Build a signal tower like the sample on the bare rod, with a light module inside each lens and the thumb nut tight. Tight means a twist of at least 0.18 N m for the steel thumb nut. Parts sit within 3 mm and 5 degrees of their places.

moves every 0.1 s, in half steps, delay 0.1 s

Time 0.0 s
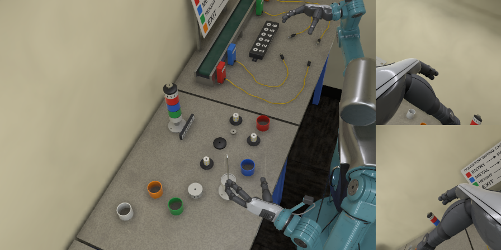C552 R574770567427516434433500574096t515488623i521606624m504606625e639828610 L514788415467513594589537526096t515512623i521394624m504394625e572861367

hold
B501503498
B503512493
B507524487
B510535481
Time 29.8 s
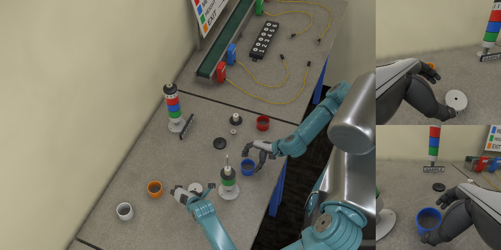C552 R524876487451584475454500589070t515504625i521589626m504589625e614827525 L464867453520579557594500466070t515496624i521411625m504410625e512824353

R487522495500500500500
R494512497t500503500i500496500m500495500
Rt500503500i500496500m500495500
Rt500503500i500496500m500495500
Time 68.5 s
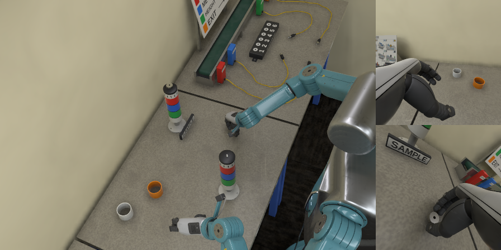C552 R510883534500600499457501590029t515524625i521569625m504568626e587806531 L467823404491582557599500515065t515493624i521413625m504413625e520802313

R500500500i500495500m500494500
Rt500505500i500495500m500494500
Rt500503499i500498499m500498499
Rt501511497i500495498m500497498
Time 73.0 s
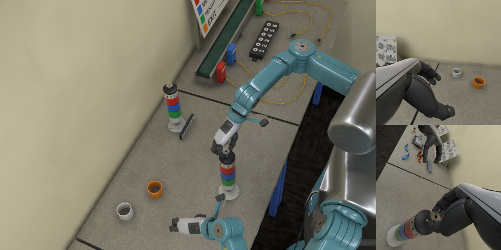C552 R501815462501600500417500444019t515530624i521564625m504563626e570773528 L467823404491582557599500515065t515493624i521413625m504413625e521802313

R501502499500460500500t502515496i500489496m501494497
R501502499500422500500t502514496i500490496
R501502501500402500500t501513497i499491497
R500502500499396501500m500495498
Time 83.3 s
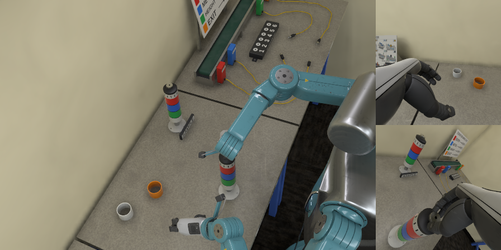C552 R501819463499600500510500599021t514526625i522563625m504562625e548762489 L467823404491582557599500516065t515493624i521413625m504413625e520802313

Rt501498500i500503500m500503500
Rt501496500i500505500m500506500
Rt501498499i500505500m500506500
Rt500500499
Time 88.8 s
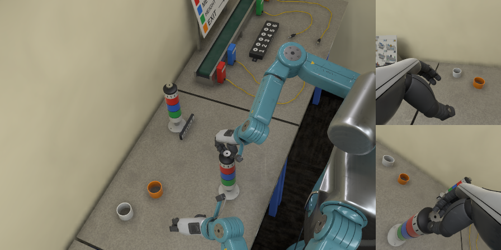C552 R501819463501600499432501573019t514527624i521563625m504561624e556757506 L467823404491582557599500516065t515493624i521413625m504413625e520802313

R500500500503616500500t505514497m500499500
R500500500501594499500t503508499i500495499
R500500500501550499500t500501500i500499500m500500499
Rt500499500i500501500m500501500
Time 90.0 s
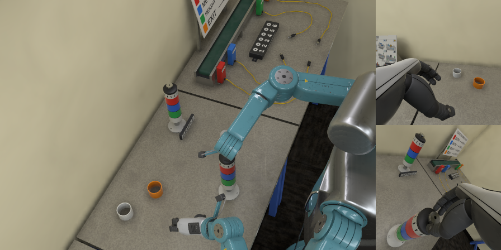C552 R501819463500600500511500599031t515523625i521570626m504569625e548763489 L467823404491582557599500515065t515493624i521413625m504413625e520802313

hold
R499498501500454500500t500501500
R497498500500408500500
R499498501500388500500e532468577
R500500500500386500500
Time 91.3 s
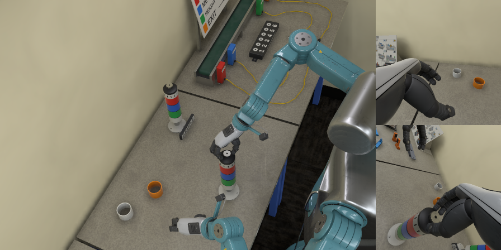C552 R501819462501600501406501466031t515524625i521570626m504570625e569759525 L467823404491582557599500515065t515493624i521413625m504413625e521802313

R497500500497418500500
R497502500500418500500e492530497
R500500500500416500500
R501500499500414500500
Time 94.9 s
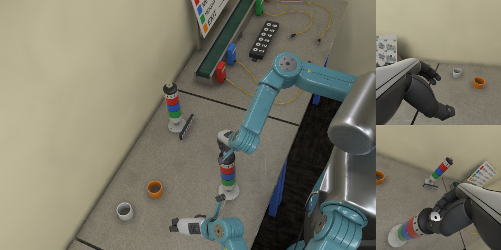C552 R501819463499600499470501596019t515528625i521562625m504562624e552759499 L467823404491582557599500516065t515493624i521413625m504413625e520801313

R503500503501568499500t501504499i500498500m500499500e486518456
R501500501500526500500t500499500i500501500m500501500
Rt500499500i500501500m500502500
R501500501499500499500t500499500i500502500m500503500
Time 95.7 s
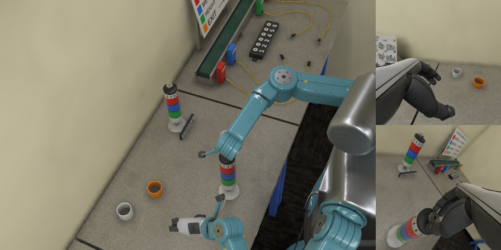C552 R501819463500600500511500599028t515523625i521567625m504566624e548764489 L467823404491582557599500515065t515493624i521413625m504413625e520802313

Rt500500499i500502500m500501501
Rm500502501
Rt500501500
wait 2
R499500499500454500500
R497500500500408500500e521466560
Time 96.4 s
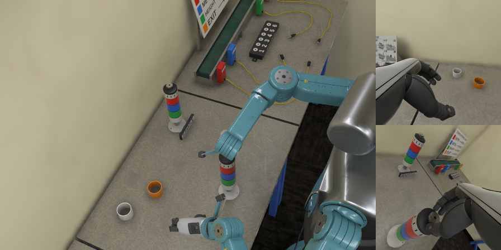C552 R501819463500600500511500599031t515523625i521569625m504569625e548764489 L467823404491582557599500515065t515493624i521413625m504413625e520802313

R499500501500388500500e532454572
R500500500500386500500
R499500499500386500500
R499500499499386499500e552496591
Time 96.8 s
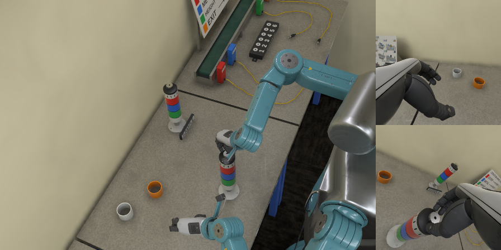C552 R501819463500600500440500580031t515523625i521569625m504569625e554756503 L467823404491582557599500515065t515493624i521413625m504413625e521801313

R500500500499386499500
R500498500499388501500e557510578
R499498499499396501500
R499500499499404499500
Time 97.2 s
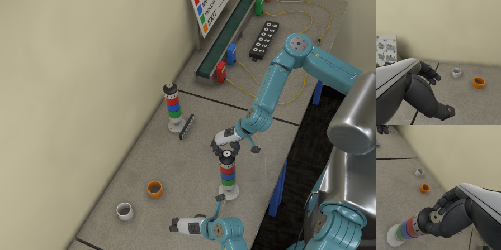C552 R501819462500600501400500509031t515523625i521569625m504569625e565757521 L467823404491582557599500515065t515493624i521413625m504413625e520802313

R499502499499412499500
R497500500497416500500
R499498501497418500500
R499500501499418499500e492530497
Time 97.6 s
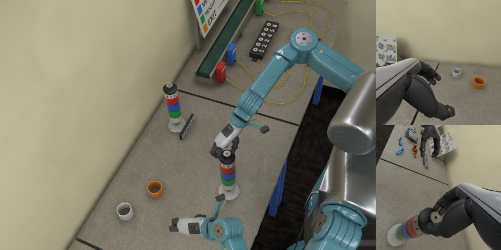C552 R501819462500600501416500446031t515523625i521569625m504569625e571761527 L467823404491582557599500515065t515493624i521413625m504413625e520801313

R500502500500418500500
R500502497500414500500
R501502499500402500500
R500500500500392500500
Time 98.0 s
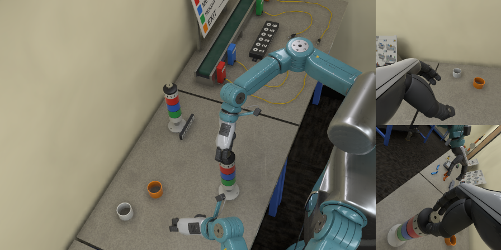C552 R501819462500600500462500408031t515523625i521569625m504569625e567770525 L467823404491582557599500516065t515493624i521413625m504413625e520801313

R501500499500386500500e434510406
R503500500501384501500t500504499i500498500m500498500
R503500500503384500500t500506499i500496500m500496500
R501500501503394500500t500506500i500496500
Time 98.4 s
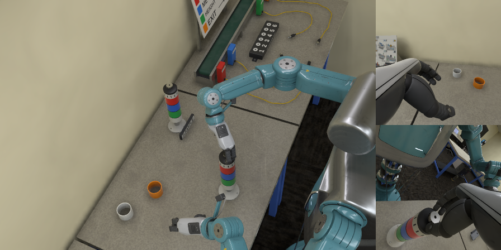C552 R501819462500600499541499409030t515524625i521569625m504569625e554774507 L467823404491582557599500516065t515493624i521413625m504413625e520801313

R501498499503432500500t500499500i500496500m500496500
R501498499i500496500m500496500
Ri500496500m500496500
R500500503504506502500t499506499i500499500m500501500
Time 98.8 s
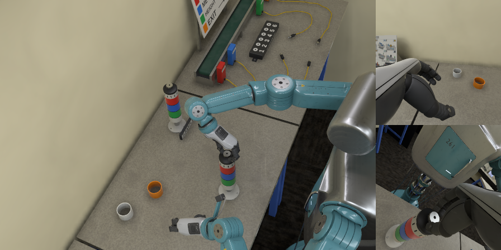C552 R502819462500600498580499441025t516524625i521564625m504564625e547772488 L467823404491582557599500515065t515493624i521413625m504413625e520801313

R497500500503546500500t500511498i499498499m500501500e515498560
R497502500501588499500
R500500503500610500500t500507499
R500498500499616501500t502507499i500495499e565502625
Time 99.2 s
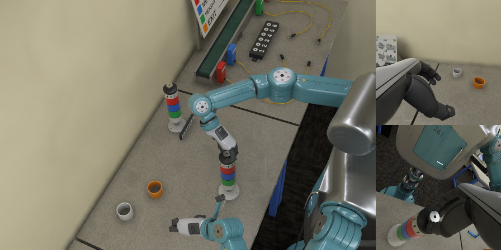C552 R501819462500600501558501418021t514527624i521564625m504564625e551773499 L467823404492582557599499515065t515493624i521413625m504413625e520802313

R499500499499616501500t503507499i500494498m500499499
R499500499499614501500t503508498i500493498
R499500499499604501500t504510497i500492497m500498499e556458563
R500500500499594501500t504512497e541436538
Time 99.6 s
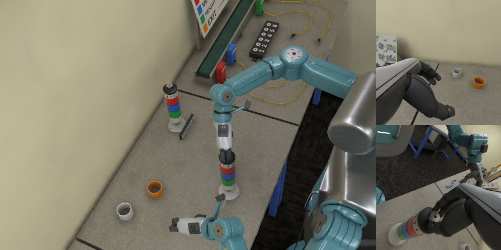C552 R501819462500600502478502402020t514528624i521564625m504563624e564771522 L467823404491582557599500515065t515493624i521413625m504413625e520801313

R500498500497588503500
R499498499497582503500t504512497i499491498m500498500
R499498499497576500500
R501500499499580499500e496486493
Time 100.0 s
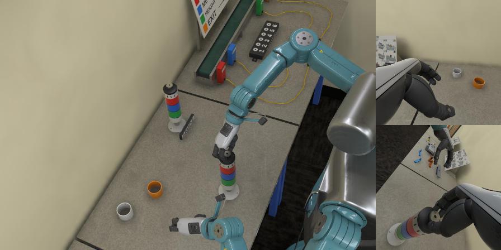C552 R501819462500600501423501436019t514528624i522564625m504562624e571758527 L467823404491582557599500515065t515493624i521413625m504413625e520802313

R499500499500590500500e482520490
R497500500500600503500
R497500500500608503500
R497498500500612500500
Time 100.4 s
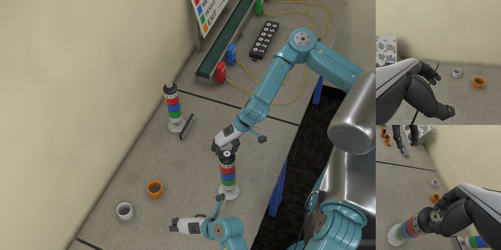C552 R501819463501600500400501494019t514528624i521564625m504561624e567757523 L467823404491582557599500515065t515493624i521413625m504413625e520801313

R497498500500614500500e442494415
R499500501503616500500e445492406
R499500501503616500500e451498404
R499498501503616500500t505513497e455526411
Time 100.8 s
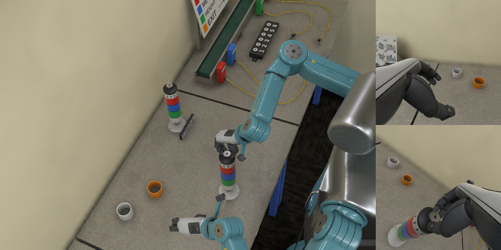C552 R501819463500600499428501569019t514528624i521563625m504561624e556756507 L467823404491582557599500516065t515493624i521413625m504413625e520801313

R499498501501616499500
R500500500501606499500t504509498i499494498
R500500500501566499500t501503500i500498500
Rt500499500i500501500m500501500
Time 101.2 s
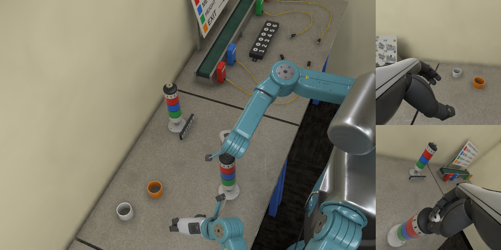C552 R501819463500600500500500600020t514527624i521563625m504561624e549762491 L467823404491582557599500516065t515493624i521413625m504413625e520802313

Ri500501500m500502500
Rt501498500i500502500m500502500
Rt501498500i500503500m500503500
Rt501497500i500504500m500503500
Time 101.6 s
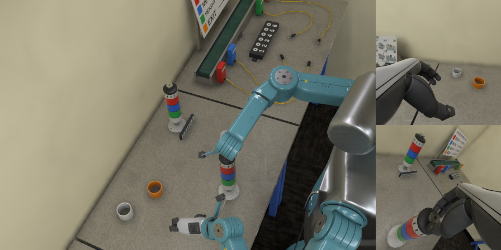C552 R501819463500600500511500599024t513525624i521565625m504563624e548763489 L467823404491582557599500515065t515493624i521413625m504413625e520801313

R501500501m500503500
Rt501500500i500503500m500504500
hold
Rm500503501
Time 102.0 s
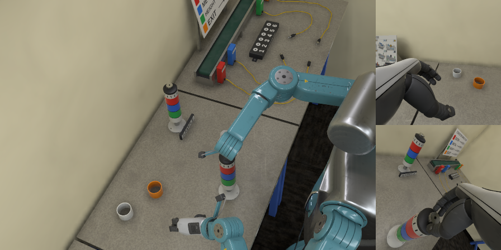C552 R501819463500600500511500599030t514523624i521569625m504567624e548763489 L467823404491582557599500515065t515493624i521413625m504413625e520801313

hold
hold
R499498499500454500500
R497498500500408500500e521470560
R499498501500388500500e533458576
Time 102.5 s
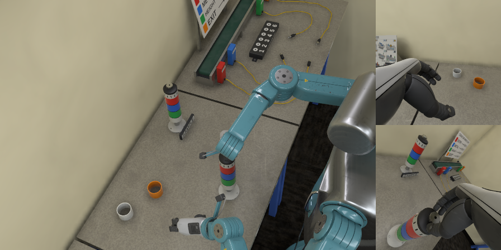C552 R501819463500600500498500600031t514524624i521570625m504570625e549762491 L467823404491582557599500515065t515493624i521413625m504413625e520801313

R500500500500386500500
R499500499500386500500
R499500499499388499500e552494591
R499500499499388499500
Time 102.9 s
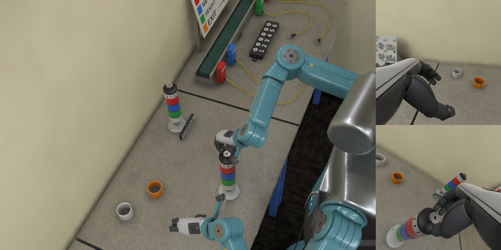C552 R501819463500600501425500566031t515524624i521570625m504570625e556756508 L467823404491582557599500515065t515493624i521413625m504413625e520801313

R500500497497388500500e556510577
R500500500497396500500
R500500500497404500500
R499500499499410499500
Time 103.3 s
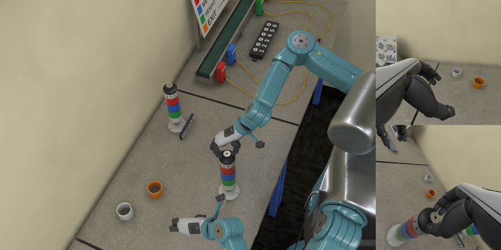C552 R501819462500600501400500491031t515524624i521570625m504570625e567758523 L467823404491582557599500515065t515493624i521413625m504413625e520801313

R497500500500416500500
R497500500499418501500
R499502501499418499500e493532498
R500500500499416499500
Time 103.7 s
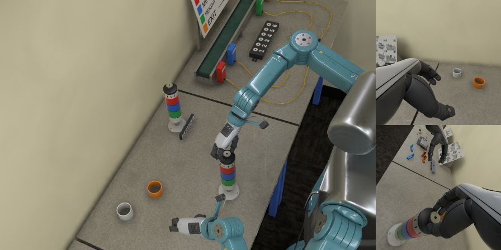C552 R501819462500600501425501434031t515524624i521570625m504570625e570763528 L467823404491582557599500515065t515493624i521413625m504413625e520801313

R501500499500412500500
R501502499500402500500
R501500499500392500500e441526429
R501500499500386500500
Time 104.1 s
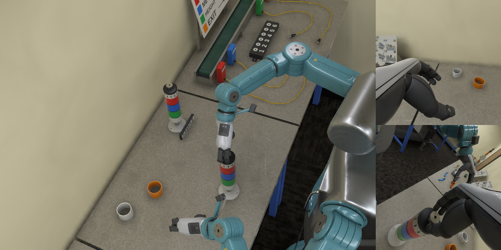C552 R501819462500600500480500402031t515524624i521570625m504570625e564772522 L467823404491582557599500516065t515493624i521413625m504413625e520801313

R501500499501386501500t501503500i500497500m500497500
R503500500501386501500t501506500i500495500m500495500
R501500501503392500500i500495500m500495500
R500500500504432499500t499500500i500495500m500495500
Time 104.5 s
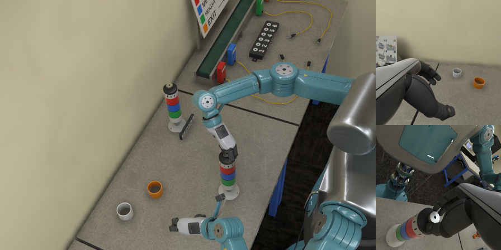C552 R501819462499600499559499419027t515526624i521567625m504567625e551774500 L467823404491582557599500516065t515493624i521413625m504413625e520802313

R501498499504474499500t499502500i500499500m501500500
Rt499507498i500497499m500499499
R500500500503506500500t500513497i500495498m500499499
R499500499503546500500t501515496i500493498m500497499e516498561
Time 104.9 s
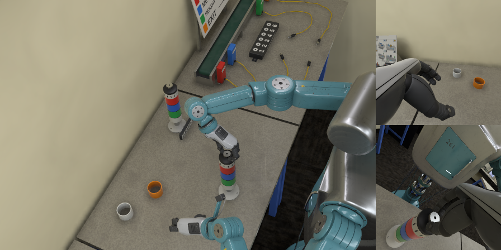C552 R502819462500600499581499441023t516526625i521564625m504564625e547773488 L467823404491582557599500515065t515493624i521413625m504413625e520802313

R499500499501588501500
R500500500501610501500t500514496i499493498m500497499e555506635
R499500499499616501500i499492498
R497500497499616501500t502513497e566490605
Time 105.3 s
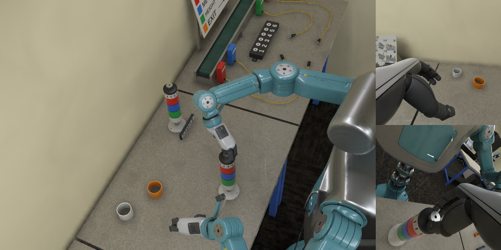C552 R501819462500600501540501408019t515528624i522563625m504562624e554773507 L467823404491582557599500515065t515493624i521413625m504413625e520801313

R497500500499612501500
R497498500497604500500e553458560
R497500500497594500500e539440535
R497500500499586501500
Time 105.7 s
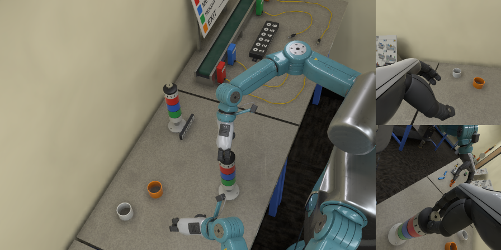C552 R501819462500600501461501408019t515528624i522563625m504562624e567768525 L467823404491582557599500515065t515493624i521413625m504413625e520802313

R497498500499582501500
R497500500499578501500e505450490
R497502500499580499500e495488491
R496500501499590501500e479522487
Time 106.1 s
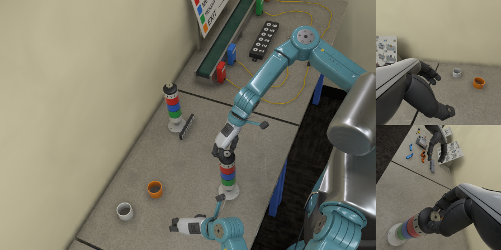C552 R501819462500600501415501447019t515528624i522563625m504562624e571755526 L467823404491582557599500515065t515493624i521413625m504413625e520802313

R497500503499600501500
R497500503499608501500
R497500503500612500500
R497500503501614501500e442494415
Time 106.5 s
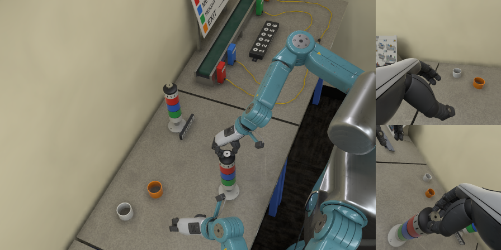C552 R501819462500600499401501514019t515528624i522563625m504562624e565757520 L467823404491582557599500516065t515493624i521413625m504413625e520801313

R498500504503616500500e448488409
R500500503501616499500t503514496e453494407
R500500503500616500500e457522414
R500500503500616500500e464546424
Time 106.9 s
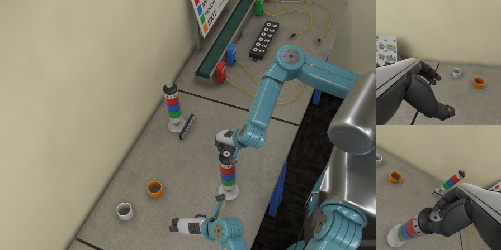C552 R501819463500600499444500583019t515528625i522562625m504562624e554756502 L467823403491582557599500516065t515493624i521413625m504413625e520801313

R503500503501604499500t503510498i499495499m500499500
R501500501501564499500t501503500i500499500
Rt500499500i500501500m500501500
Rt500499500i500501500m500502500
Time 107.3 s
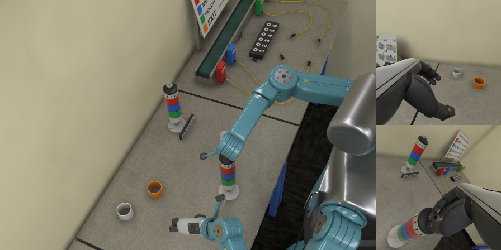C552 R501819463500600501509499600020t515527625i521563626m504562625e548764489 L467823404491582557599500516065t515493624i521413625m504413625e520802313

R501500501499500499500t500499500i500502500m500503500
Rt500499500i500503500m500503500
Rt500497499i500505500m500505500
Rt501497499i500505500
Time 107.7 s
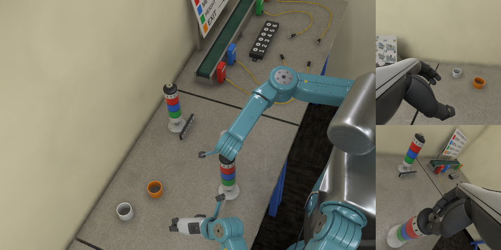C552 R501819463500600500511500599025t514525625i522565625m504565625e548764489 L467823404491582557599500515065t515493624i521413625m504413625e520802313

Rt501499500m500504501
hold
Rt500501500
Rt500501500
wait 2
R499502499500454500500
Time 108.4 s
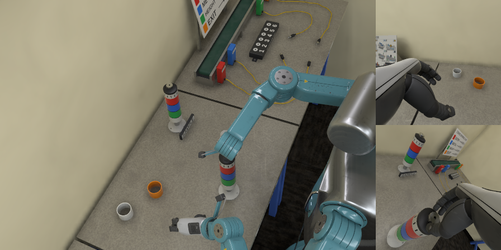C552 R501819463500600500511500599031t515523624i522570626m504569625e548764489 L467823404491582557599500515065t515493624i521413625m504413625e520802313

R496502498500410500500e521468557
R499500501500392500500e529460569
R500500500500390500500
R499500499500390500500e543482583
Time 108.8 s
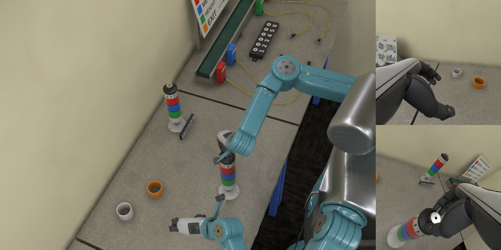C552 R501820463500600500460500592031t515523625i522570626m504570625e552759498 L467823404491582557599500515065t515493624i521413625m504413625e520801313

R499500499500390500500
R501500499499390499500e554498584
R500500500499390499500
R499500499499394499500
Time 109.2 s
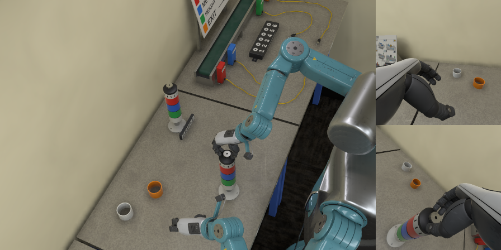C552 R501820462500600501406500534031t515523625i522570626m504570625e561756516 L467823404491582557599500515065t515493624i521413625m504413625e520801313

R499500499497398500500e542514548
R499500501497406500500
R499500501499416501500
R497500500497422500500
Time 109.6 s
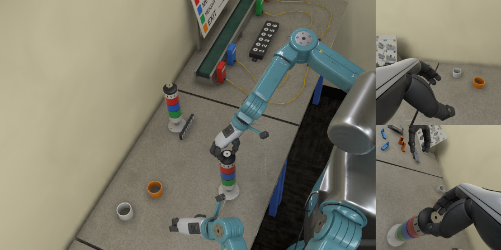C552 R501820462500600501408501460031t515523625i522570626m504570625e570759526 L467823404491582557599500515065t515493624i521413625m504413625e520801313

R499500499499420499500e489560500
R500500500500418500500
R501502501500412500500
R500500500500402500500
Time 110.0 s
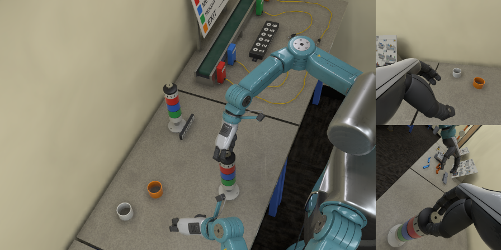C552 R501820462500600500446500416031t515523625i522570626m504570625e569769527 L467823404491582557599500515065t515493624i521413625m504413625e520802313

R501502499500394500500
R501500499501390501500
R501500499501404501500t500505500i499495500m500495500e443494410
R501500499501446499500t500506500
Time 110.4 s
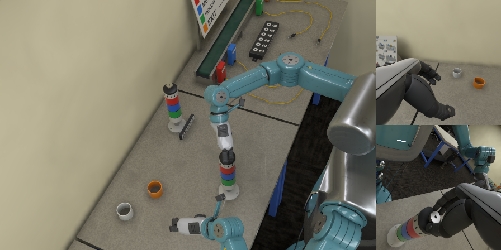C552 R501820462500600499517499402031t515523625i522570626m504570625e558776514 L467823404491582557599500516065t515493624i521413625m504413625e520802313

Ri500494500m500494500
R501500501503498500500t500500499i500494500m500494500
Ri500494500m500494500
Ri500499500m500494500
